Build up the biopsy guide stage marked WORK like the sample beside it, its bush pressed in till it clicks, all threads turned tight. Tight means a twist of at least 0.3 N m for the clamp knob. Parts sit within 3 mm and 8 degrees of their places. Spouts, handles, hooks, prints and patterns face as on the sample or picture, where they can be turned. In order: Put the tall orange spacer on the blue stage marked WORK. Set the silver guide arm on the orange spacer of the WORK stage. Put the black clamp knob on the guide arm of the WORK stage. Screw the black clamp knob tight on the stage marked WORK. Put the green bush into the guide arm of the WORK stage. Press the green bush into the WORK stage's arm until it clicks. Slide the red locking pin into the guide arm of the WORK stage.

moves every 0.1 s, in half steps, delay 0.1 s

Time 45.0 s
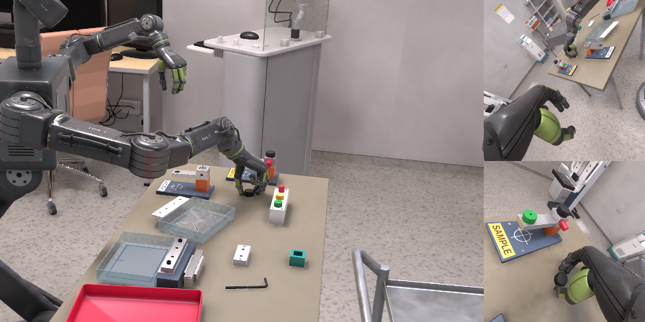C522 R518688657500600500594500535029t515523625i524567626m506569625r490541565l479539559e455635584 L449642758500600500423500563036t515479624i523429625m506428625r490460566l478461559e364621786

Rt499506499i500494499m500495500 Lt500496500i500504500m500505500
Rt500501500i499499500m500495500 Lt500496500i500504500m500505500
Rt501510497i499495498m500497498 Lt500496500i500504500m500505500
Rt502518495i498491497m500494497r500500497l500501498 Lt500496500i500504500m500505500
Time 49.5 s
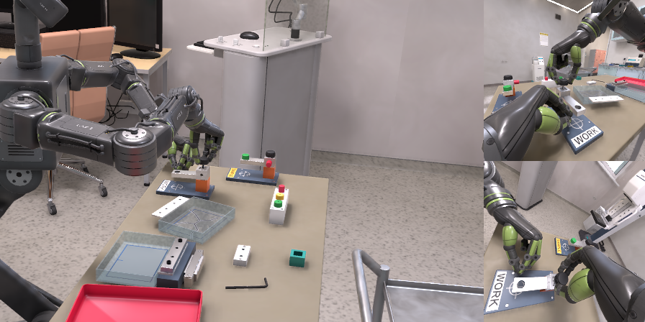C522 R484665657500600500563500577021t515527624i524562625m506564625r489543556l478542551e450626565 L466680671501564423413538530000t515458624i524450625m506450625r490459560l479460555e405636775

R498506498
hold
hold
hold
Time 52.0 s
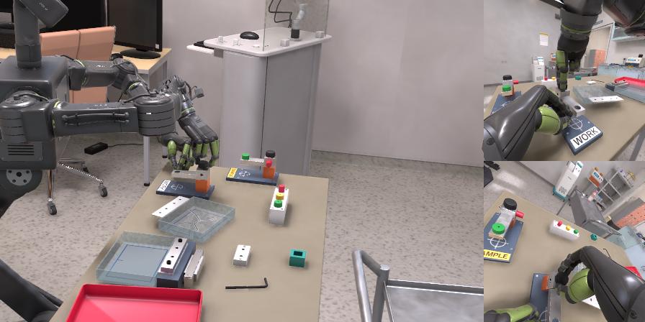C522 R484668657500600500583500444021t515527624i524562626m506564625r489543556l478542551e457615596 L466680671501564423413538530000t515458624i524450625m506450625r490459560l479460555e406636775

R501502494t500496500i500505500m500505500e498484500
R505502493t500484499i501520499m500518500r500500503l501498502e498482500
R507498491t501475499i500525500m500521501r500499504l501497503e498484500
R507498491t501479499i500519500r500498507l500499504e498488500
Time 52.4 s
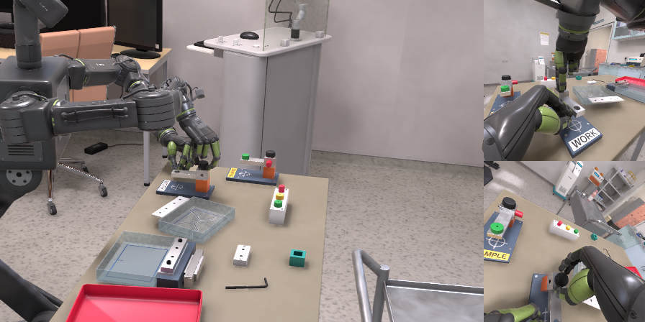C522 R485668656500600500583500444036t514520624i524570626m506572625r489542557l478541551e456611595 L466680669501564423412537530000t515459624i524450625m506450625r490459560l479460555e408633774

R507496491t501492500i499508500r500499504l500499503e498488500
R507496491t500502501r500501504
R507496491r500500502l501500502
R509498491500500500500r500500502l501500502
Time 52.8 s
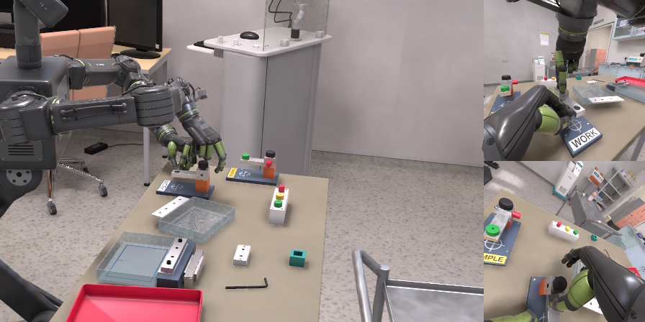C522 R487668655500600500583500444071t515503624i524588626m506588626r490541563l478539556e456609594 L466680669501564423412537530000t515459624i524450625m506450625r490459560l479460555e408633774

R509498491t500501500
R511498491r500499501l500500502
R518498502500494500500r500499501
R525498509500490500500t500504500l500500502
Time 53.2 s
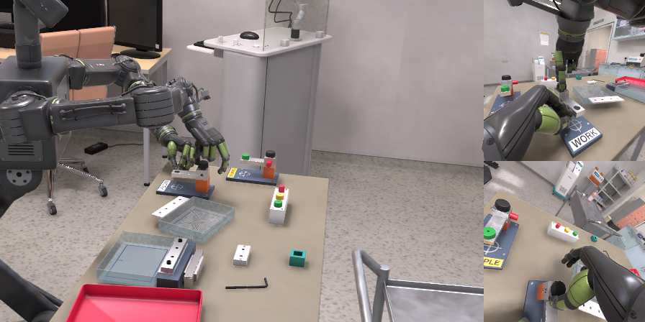C522 R489668654499600500583501444071t515502624i524588626m506588626r490541565l479539558e456609593 L466680669501564423412537530000t515459624i524450625m506450625r490459560l479460555e408633774

R531498506500488498500r500500501
R535496497500486498500t502509501
R530496484500486498500t501511501
R520498472500486500500t499511501
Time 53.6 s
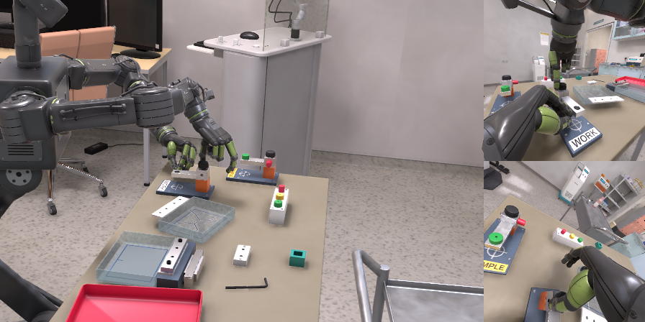C522 R495668655499600500587501451074t517499624i524588626m506588626r490540566l478539560e456609594 L466680670501564423412537530000t515459624i524450625m506450625r490459560l479460555e408634774

R504498468500486500500t497510500
R492498469500486500500t492508500
R479500477500486498500t491503499
R469500490500486498500t493499499
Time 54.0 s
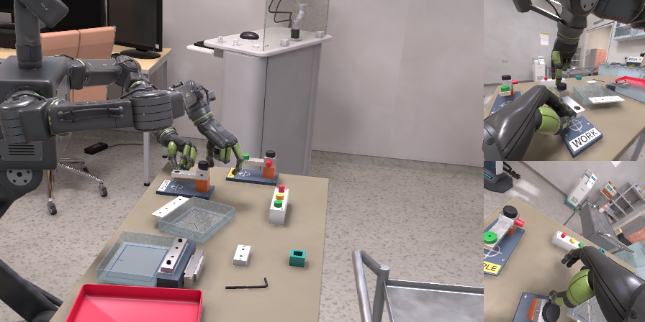C522 R497668650499600500592501460061t519512625i524588626m506588626r490540566l478539560e455609587 L466680669501564423412537530000t515459624i524450625m506450625r490459560l479460555e408633774

R469498506500486500500t498495500
R471498518500486500500t500492500
R480498528500486500500t502491500
R487498537500486500500t504490500
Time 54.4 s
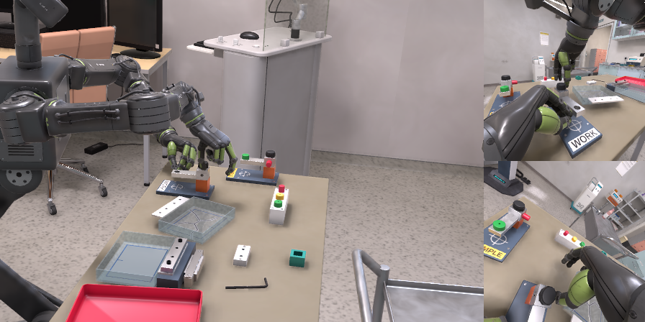C522 R492668650500600500595500469060t510513624i524588626m506588626r490540566l478539560e455609584 L466680669501564424412537530000t515459624i524450625m506450625r490459560l479460555e408633774

R501496540500486500500t509490501
R515496536500486500500t512495501
R527498524500488500500t511500501
R533498510502488500500t509504501
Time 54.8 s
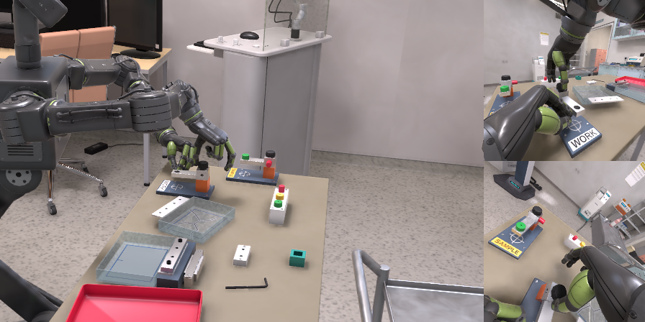C522 R492668657499600499598501480075t512498624i524588626m506588626r490540566l478539560e456610588 L466680669501564424412537530000t515459624i524450625m506450625r490459560l479460555e408634774

R531498496502488498500t505506501
R524498483500488498500t502508501
R512498473500488500500t499509500
R500500470500486500500t496508500
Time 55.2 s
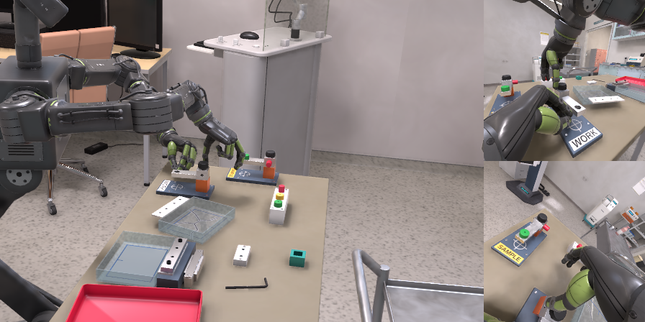C522 R498668658500600499599500489073t523500624i524588626m506588626r490540566l478539560e456611587 L466680669501564423412537530000t515459624i524450625m506450625r490459560l479460555e408633774

R488500472500486500500t493505500
R475500476500486500500t491500500
R465500489500486500500t489495500
R461502505500484500500t490490500
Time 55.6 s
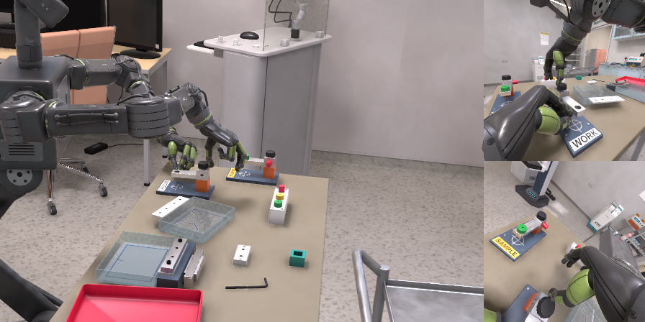C522 R497668653500600500600500498058t521516624i524588626m506588626r490540566l478539560e454611579 L466680669501564423412537530000t515459624i524450625m506450625r490459560l479460555e408633774

R465502522500484502500t494487500
R471500533500486502500t499486500
R485500538500486500500t504488500
R499498540502486500500t509492500
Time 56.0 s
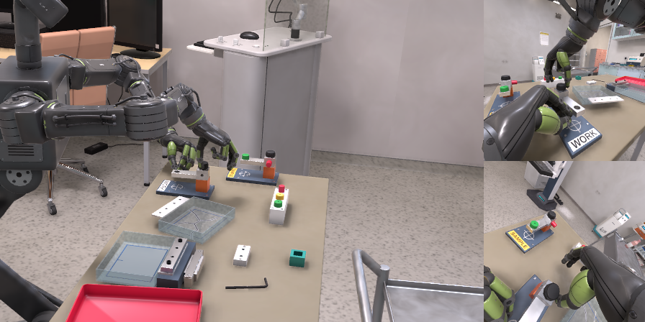C522 R492668656499600499600501509066t505507624i524588626m506588626r490540566l478539560e454611579 L466680669501564424412537530000t515459624i524450625m506450625r490459560l479460555e408633774

R514498534502488500500t512498501e505500523
R525498524500488500500t511504501e504498519
R529498508500486500500t507507501
R529500494500486500500t503509500
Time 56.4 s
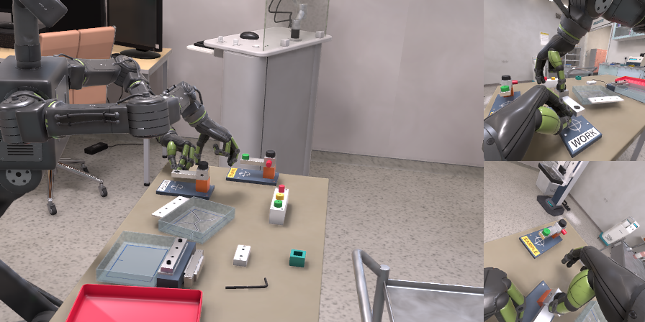C522 R494668663499600499598501519078t516495624i524588626m506588626r490540566l478539560e455611583 L466680669501564423412537530000t515459624i524450625m506450625r490459560l479460555e408634774

R521498481502488498500t499510500
R510498471502488498500t495509500
R496498467500486498500t493506500
R484500470498486500500t491501500
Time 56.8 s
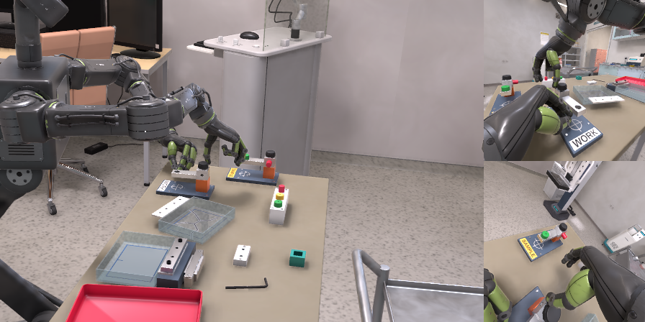C522 R498668661499600500596501528065t525508624i524588626m506588626r490540566l478539560e455613580 L466680670501564423412537530000t515459624i524450625m506450625r490459560l479460555e408633774

R470500480500484500500t489496500
R463500493500484502500t491491500
R460500509500486502500t495488501
R463500521500486500500t499487500
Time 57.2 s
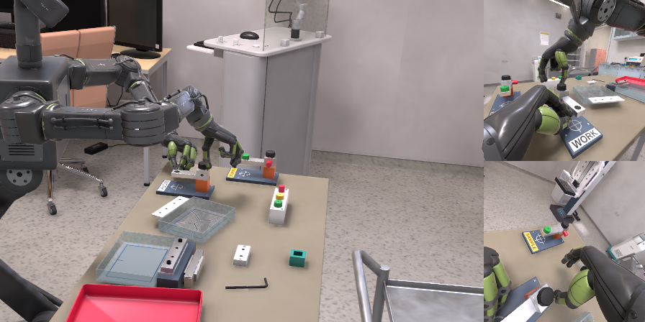C522 R495668657500600500593501538059t511515624i524588626m506588626r490540566l478539560e453613573 L466680669501564424412537530000t515459624i524450625m506450625r490459560l479460555e408633774

R473500533500486500500t504489500
R485500538500486502500t508493500e508496529
R501498538502486502500t511499501
R514496534502486500500t513504502
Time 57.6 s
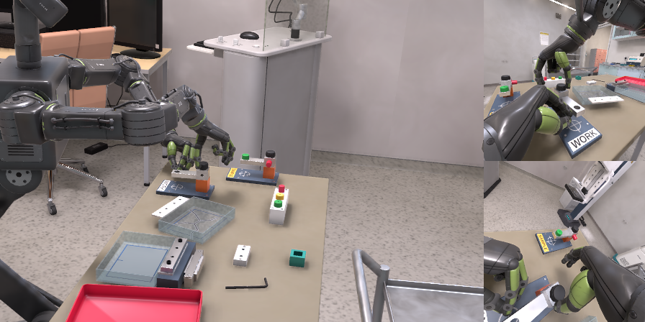C522 R490669662499600499588501547076t505498623i524588626m506588626r490540566l478539560e453613576 L466680669501564424412537530000t515459624i524450625m506450625r490459560l479460555e408633774

R525498522502488498500t509509501 L500500500
R529500508500488498500t503511501
R525500491500488500500t499512501
R519498478500486500500t495511501
